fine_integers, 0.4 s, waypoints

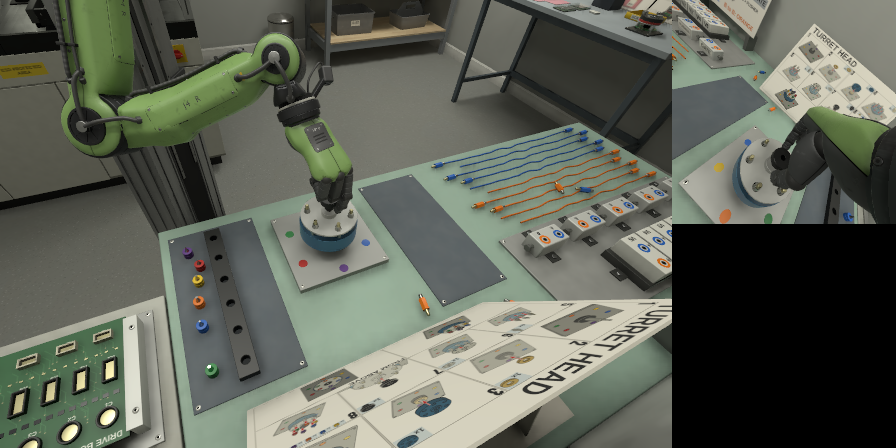R 411 -327 972, 0 1 -100, 72 -70 -1, 22, tips 15 22 124, 15 73 125, 6 45 64, -10 43 56. Base. Camera 457 -740 1365, -5 67 -74, 99 13 5
41121,-32666,97220,-28856,-12238,-19,2160,1492,2199,12436,1455,7261,12531,642,4456,6368,-981,4250,5612,0,0,0

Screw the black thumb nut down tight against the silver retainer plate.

42213,-31022,97532,-28264,-13793,-28,2192,1502,2113,12437,1453,7242,12527,643,4329,7265,-975,4015,6537,1,0,-3
